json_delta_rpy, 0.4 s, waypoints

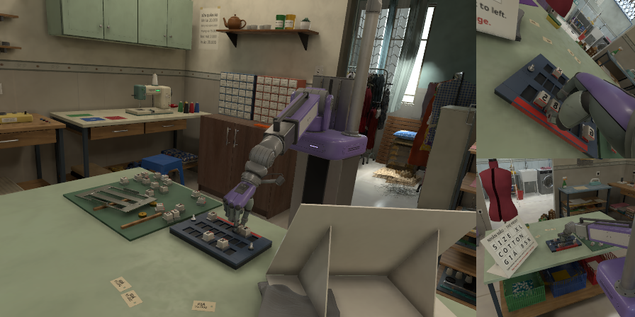R 685 218 41, 0 0 -100, 99 13 0, 3, tips 15 32 122, 15 66 123, 7 33 76, -8 29 69, -17 31 61. Base. Camera 1357 857 518, -68 -68 -27, -72 69 8

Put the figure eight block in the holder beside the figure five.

{"arm": {"position": {"x": -0.3, "y": -0.2, "z": -0.2}, "grip": 0.06, "thumb": {"thumb_x": 0.0, "thumb_y": -2.5, "thumb_z": 0.0}, "index": {"index_x": -0.2, "index_y": 2.5, "index_z": 0.2}, "middle": {"middle_x": -0.1, "middle_y": -0.1, "middle_z": -0.3}, "ring": {"ring_x": 0.1, "ring_y": 0.0, "ring_z": 0.5}, "little": {"little_x": 0.3, "little_y": 0.1, "little_z": -0.1}}, "base": {"forward": -0.2, "left": 0.0, "turn_left": 0.0}}
